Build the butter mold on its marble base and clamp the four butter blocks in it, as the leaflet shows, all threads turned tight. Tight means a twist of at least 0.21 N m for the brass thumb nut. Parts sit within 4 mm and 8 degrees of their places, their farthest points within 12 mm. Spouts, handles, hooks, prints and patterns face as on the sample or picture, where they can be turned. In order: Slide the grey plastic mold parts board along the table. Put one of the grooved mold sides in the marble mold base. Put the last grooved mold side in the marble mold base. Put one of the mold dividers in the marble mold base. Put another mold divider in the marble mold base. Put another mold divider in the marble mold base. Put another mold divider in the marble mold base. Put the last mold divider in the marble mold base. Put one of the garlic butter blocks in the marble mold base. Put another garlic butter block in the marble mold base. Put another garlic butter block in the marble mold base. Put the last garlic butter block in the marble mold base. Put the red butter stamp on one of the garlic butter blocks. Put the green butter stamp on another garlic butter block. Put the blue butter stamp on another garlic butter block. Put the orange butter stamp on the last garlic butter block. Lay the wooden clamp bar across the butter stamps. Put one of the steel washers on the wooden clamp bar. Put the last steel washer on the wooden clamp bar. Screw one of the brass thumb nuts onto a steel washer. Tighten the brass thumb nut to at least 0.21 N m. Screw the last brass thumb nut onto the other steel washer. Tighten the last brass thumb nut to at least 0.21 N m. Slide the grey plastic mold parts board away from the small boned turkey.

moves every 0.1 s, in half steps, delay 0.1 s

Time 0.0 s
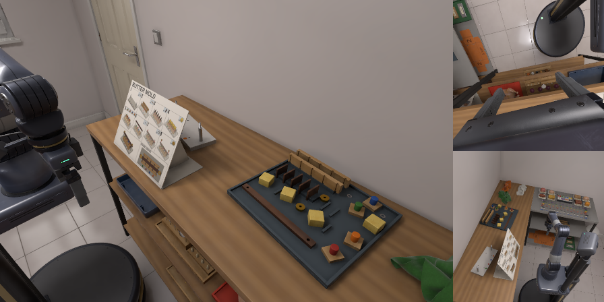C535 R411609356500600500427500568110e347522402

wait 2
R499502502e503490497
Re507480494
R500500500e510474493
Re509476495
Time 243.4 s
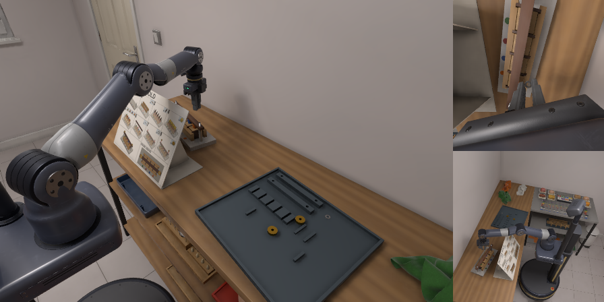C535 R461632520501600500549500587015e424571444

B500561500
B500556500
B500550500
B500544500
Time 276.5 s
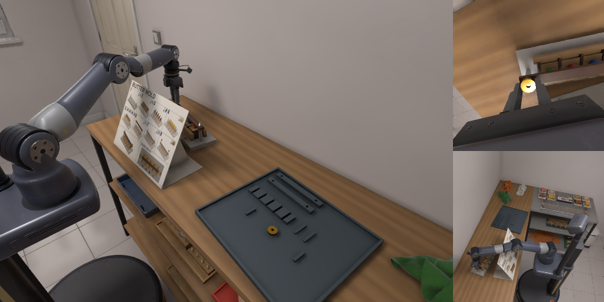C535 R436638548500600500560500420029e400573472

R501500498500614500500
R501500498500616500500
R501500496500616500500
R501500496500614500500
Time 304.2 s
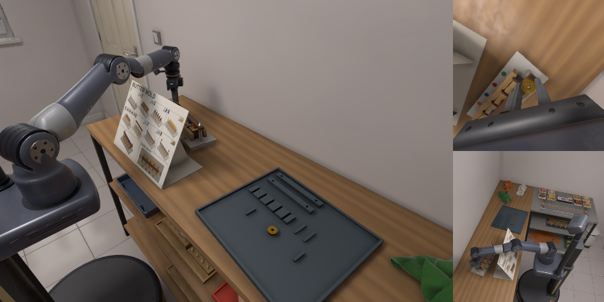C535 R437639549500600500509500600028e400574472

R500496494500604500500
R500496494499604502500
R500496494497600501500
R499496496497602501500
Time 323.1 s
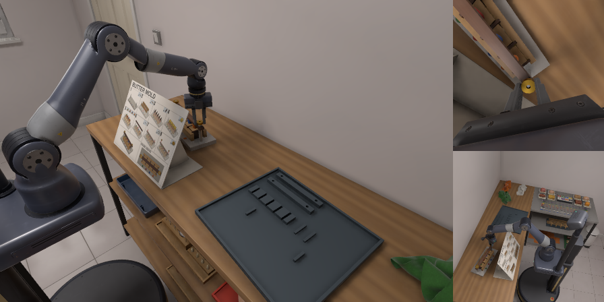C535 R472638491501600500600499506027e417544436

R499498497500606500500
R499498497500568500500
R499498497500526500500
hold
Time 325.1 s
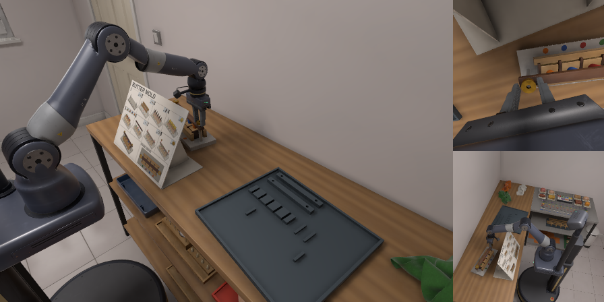C535 R471638491500600500427500569037e418544436

R499498497500384500500
R499498497500380500500
R499498497500380500500
R499498497500380500500
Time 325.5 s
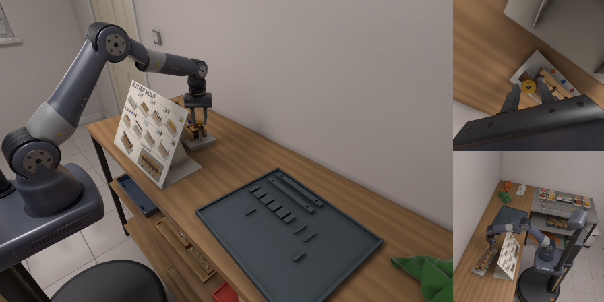C535 R471638491500600499401500486037e418544436

R501498498501382498500
R501498498501382498500
R499498497500380500500
R499498497500382500500
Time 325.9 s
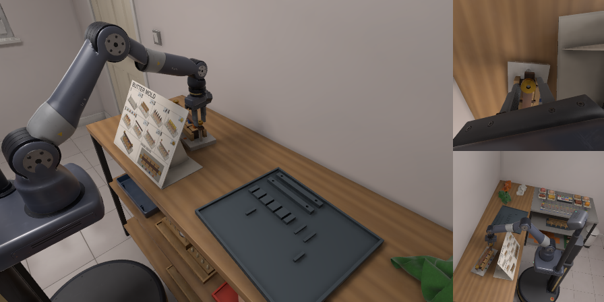C535 R472638491501600499458500409037e418544436

R499500497500380500500
R499498497500380500500
R498498499500388500500
R499498497502432501500
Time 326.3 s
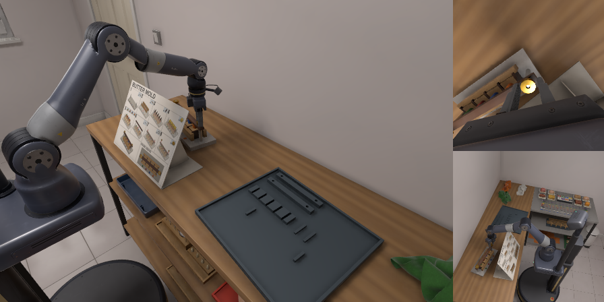C535 R472638491501600499534499406037e418544436

R499498497
R499498497500496500500
hold
R499498497500508500482
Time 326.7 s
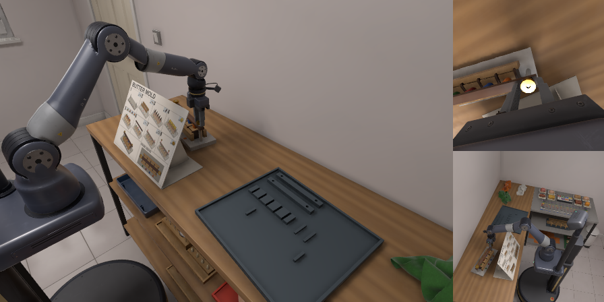C535 R471638491500600500553499415037e418544436

R499498497500548500500
R501498498500588500500
R501498498501608498500
R501498498501610498500
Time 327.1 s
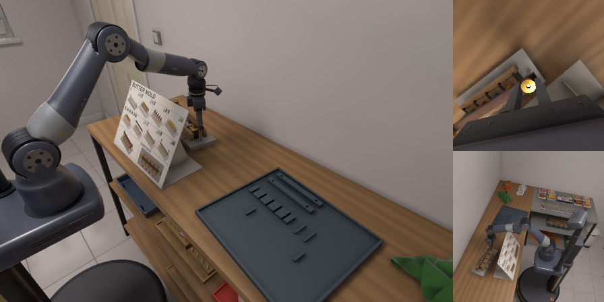C535 R472638491500600500511500401028e418544436

R499498497502610501500
R499498497502612501500
R499498497500610500500
R499498497500610500500
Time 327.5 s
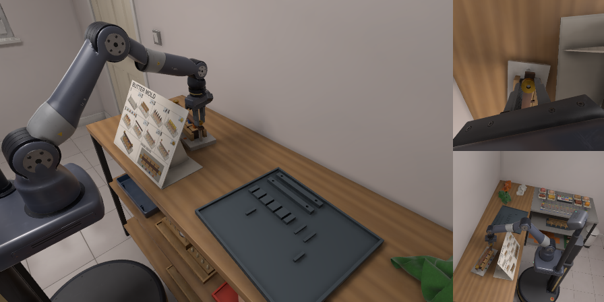C535 R472638491501600500434500424027e418544436

R499498497502612501500
R499498497502612501500
R499498497500612500500
R499498497500612500500
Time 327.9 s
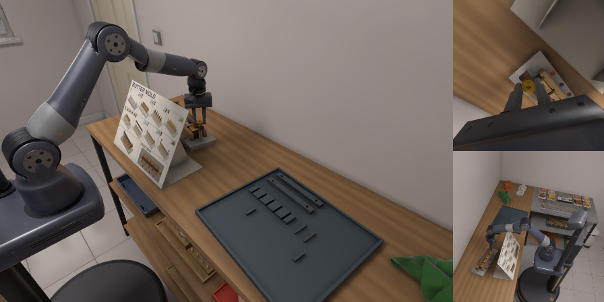C535 R472638491501600500400501499027e418544436

R499498497500608500500
R499498497500610500500
R499498497502610501500
R499498497502610501500
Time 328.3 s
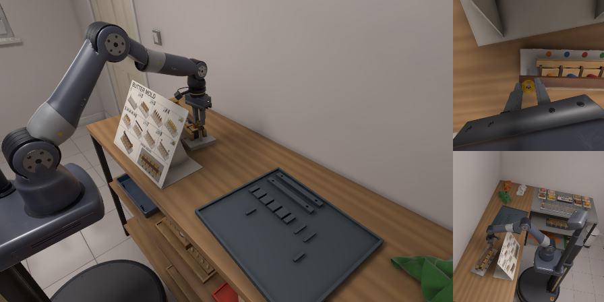C535 R472638491501600500431501573027e418544436

R499498497500610500500
R499498497500612500500
R499498497502610501500
R499498497502610501500
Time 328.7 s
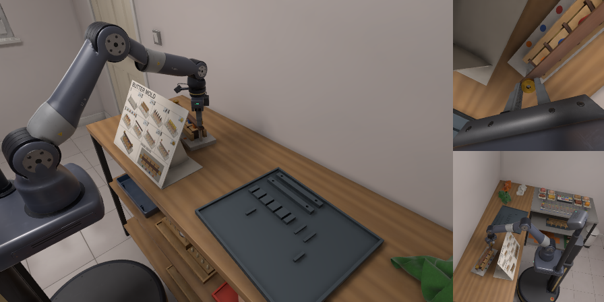C535 R472638491501600500507500600027e418544436

R499496497500612500500
R499496497500612500500
R499496497501610498500
R499496496500610500500
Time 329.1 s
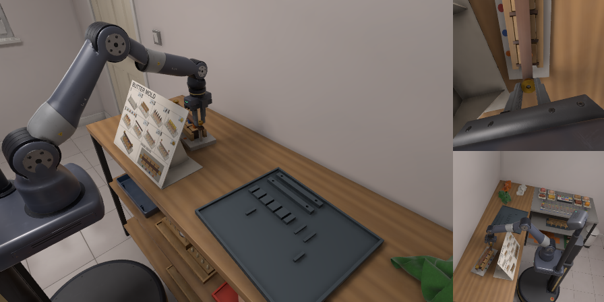C535 R472638491500600500579500562027e418544436

R499496496502612501500
R499496496501612498500
R499496496500612500500
R499496497500602500500
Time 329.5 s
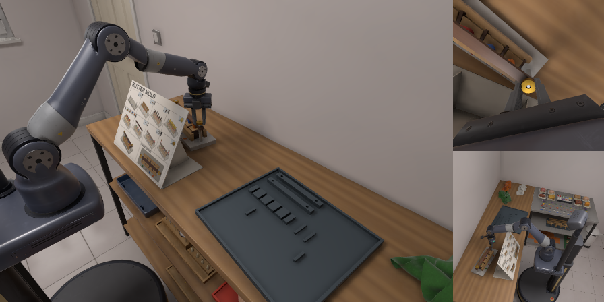C535 R472638491501600500599499483027e417544436

R499496497500564500500
R499496497500522500500
hold
hold
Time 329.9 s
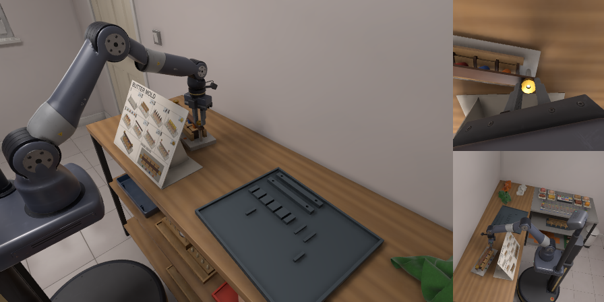C535 R472638491501600500585499447027e417544436

R499496497500450500510
R499496497500400500500
R499498497500384500500
R499500497500382500500
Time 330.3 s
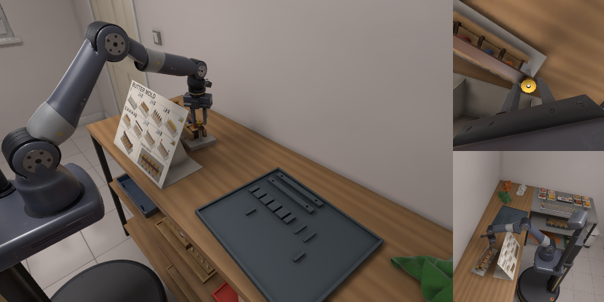C535 R471638491501600500600499491037e417544436

R499500497500380500500
R499498497500382500500
R501498498500382500500
R499500497500380500500
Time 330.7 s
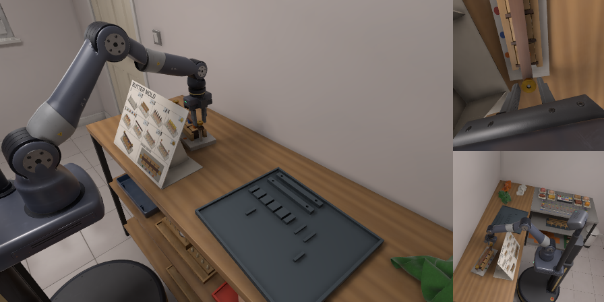C535 R471638491500600500569500572037e417544436

R499500497500382500500
R499498497500382500500
R499498497500380500500
R499498497500380500500
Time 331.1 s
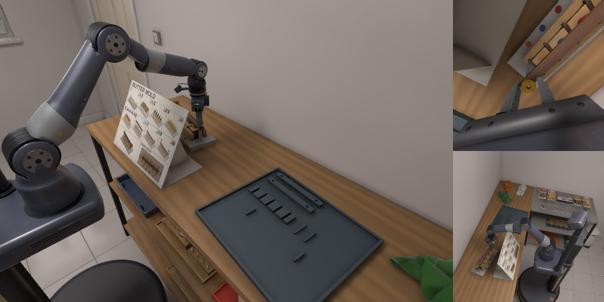C535 R472638491500600500486500599037e418544436

R499498497500382500500
R499498497500380500500
R499498497500382500500
R499498497500382500500
